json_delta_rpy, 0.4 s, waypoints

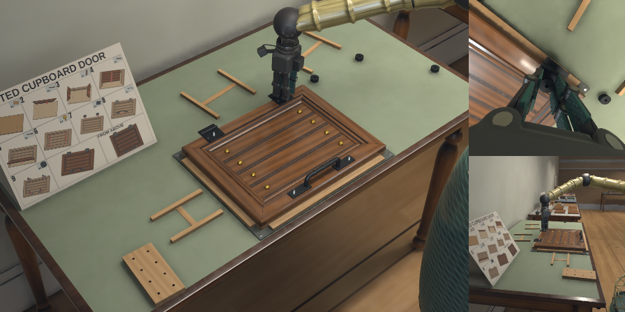R 870 -132 71, 0 0 -100, 36 -93 0, 25. Base. Camera -282 962 1361, 56 -44 -70, -61 -79 1

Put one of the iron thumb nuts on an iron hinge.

{"arm": {"position": {"x": 0.2, "y": -1.0, "z": -2.2}, "rotation": {"roll": 0.0, "pitch": -0.1, "yaw": 0.0}, "grip": 0.12}, "base": {"forward": 0.1, "left": 0.0, "turn_left": 0.0}}
